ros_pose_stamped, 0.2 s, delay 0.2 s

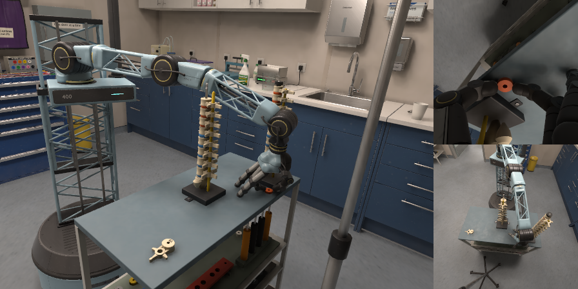R 809 542 10, -13 5 -99, -40 -92 1, 24, tips 0 -26 158, 30 115 164, 0 22 159, -30 114 166. Camera 1521 -140 557, -79 49 -36, 50 86 6
pose: {position: {x: 0.8086, y: 0.5422, z: 0.0098}, orientation: {x: -0.976, y: 0.205, z: 0.070, w: 0.009}}
gripper: {position: 0.0242}
thumb: {thumb_x: 0.0000, thumb_y: -0.0259, thumb_z: 0.1578}
index: {index_x: 0.0303, index_y: 0.1155, index_z: 0.1644}
middle: {middle_x: 0.0000, middle_y: 0.0216, middle_z: 0.1594}
ring: {ring_x: -0.0303, ring_y: 0.1136, ring_z: 0.1659}

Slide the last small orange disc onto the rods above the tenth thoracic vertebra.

pose: {position: {x: 0.8088, y: 0.5430, z: 0.0148}, orientation: {x: -0.976, y: 0.205, z: 0.070, w: 0.010}}
gripper: {position: 0.0094}
thumb: {thumb_x: 0.0000, thumb_y: -0.0229, thumb_z: 0.1566}
index: {index_x: 0.0303, index_y: 0.1043, index_z: 0.1714}
middle: {middle_x: 0.0000, middle_y: 0.0167, middle_z: 0.1577}
ring: {ring_x: -0.0303, ring_y: 0.1009, ring_z: 0.1735}
